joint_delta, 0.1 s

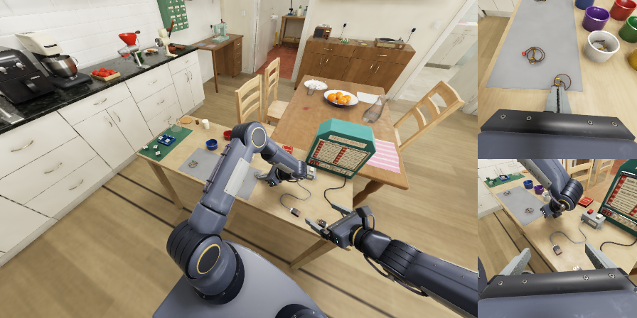R joints -4 15 -4 137 92 27 28, 393 -65 969, 43 68 -59, 86 -50 6, 110. L joints -2 66 14 82 107 -85 153, 512 229 816, -8 70 -71, 99 11 0, 3. Torso joints 504. Camera 37 44 1516, 55 38 -74, 57 -82 0

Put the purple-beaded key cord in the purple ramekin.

R500500500500499500501500 L502500499502498503501497
